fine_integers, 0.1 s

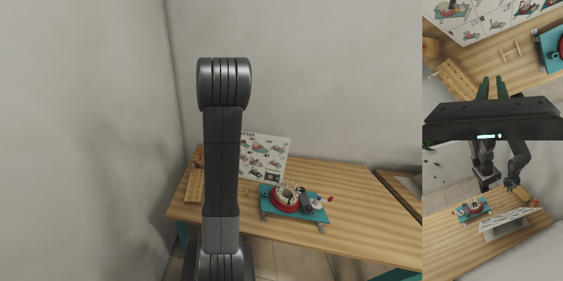R 481 -22 1011, -1 -1 -100, -45 -89 1, 16. Base. Camera -81 9 1562, 82 8 -57, 10 -100 0
48144,-2199,101087,30470,-7239,-113,1616,0,0,0

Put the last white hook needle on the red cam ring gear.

50246,2728,99931,31024,-4977,-30,1616,2,9,-1
